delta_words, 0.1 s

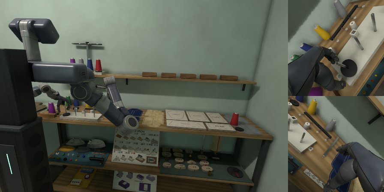R -237 365 1040, -1 100 9, -10 -9 99, 96, tips 15 -12 123, 21 106 124, 4 106 125, -13 107 122, -28 104 102. L -649 455 1148, 0 100 2, -50 1 -87, 57, tips 15 -6 124, 24 -79 126, 7 -78 126, -10 -43 56, -22 -42 51. Base. Camera 522, 1 27 96, 100 -3 0

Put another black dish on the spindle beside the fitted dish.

R right 0 tipaway 0t500500500i500500500r500500500 L left 47 up 15 away 17 cw 6 open 14t500503500i500489500m500489500r500502506l500502505 B500500500
